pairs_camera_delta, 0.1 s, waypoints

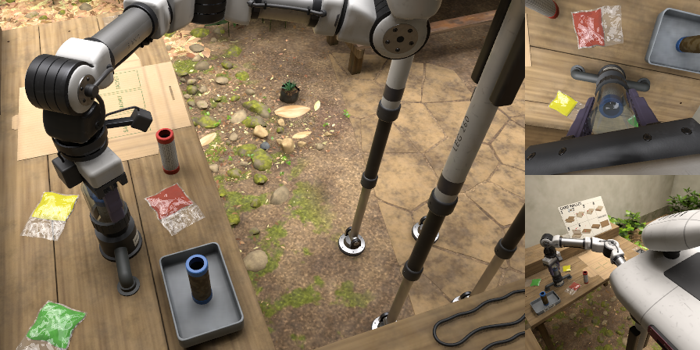R -241 41 765, 0 67 74, 68 54 -49, 52. Camera 1517, 0 -67 -75

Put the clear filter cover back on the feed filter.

position x=+0 y=+0 z=+0 rotation rx=+0.1 ry=-0.2 rz=-0.1 grip=-13
